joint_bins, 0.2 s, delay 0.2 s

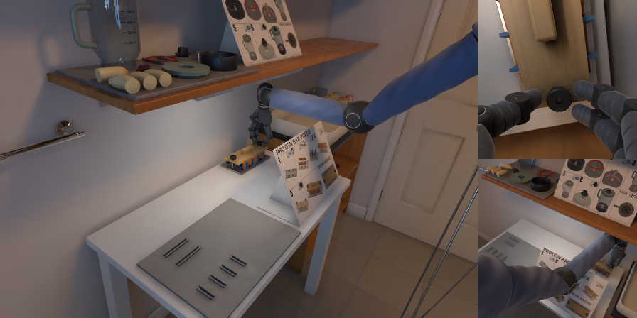R joints 37 18 21 51 37 -91 -30, 837 -708 83, 0 -1 -100, 83 -55 1, 35, tips 0 -29 177, 15 28 178, -15 28 178. Torso joints 930. Base. Camera 523 737 732, 25 -85 -46, -95 -31 6

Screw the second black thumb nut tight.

125 129 135 132 81 126 79 64 128 128 128 128 128 128 128 128 128 128 128 128 128
